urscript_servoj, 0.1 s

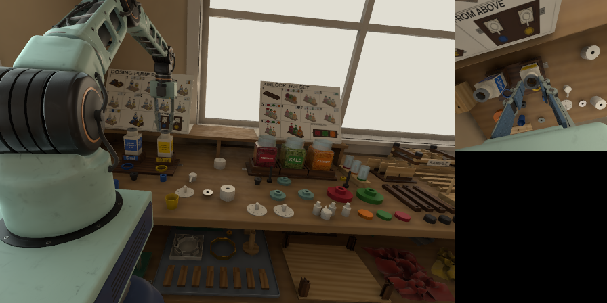R joints -9 55 -17 56 14 72 -5, 680 15 1041, 0 -1 -100, 0 -100 1, 38. Torso joints 443. Base. Camera -255 -218 1289, 94 -4 -35, -2 -100 8
servoj([-0.1658, 0.9517, -0.3042, 0.9737, 0.2527, 1.2523, -0.0929])
rq_move(185)
set_torso([0.443])
set_base([0.000, 0.000, 0.0000])

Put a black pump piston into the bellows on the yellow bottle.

servoj([-0.1642, 0.9444, -0.3047, 0.9712, 0.2509, 1.2618, -0.0942])
